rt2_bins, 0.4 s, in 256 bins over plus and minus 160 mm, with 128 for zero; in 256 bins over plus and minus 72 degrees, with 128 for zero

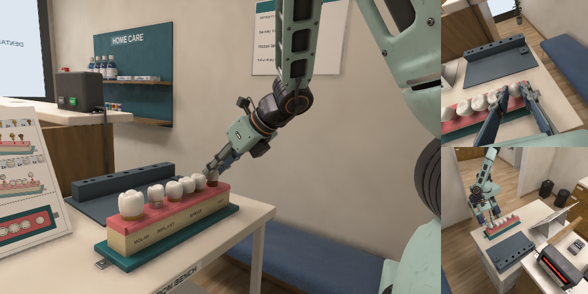R 479 -271 118, 69 -15 -70, -21 -98 0, 29. Camera 130 314 315, 49 -85 -20, -86 -50 4

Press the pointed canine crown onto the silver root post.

0 129 128 120 128 128 128 255
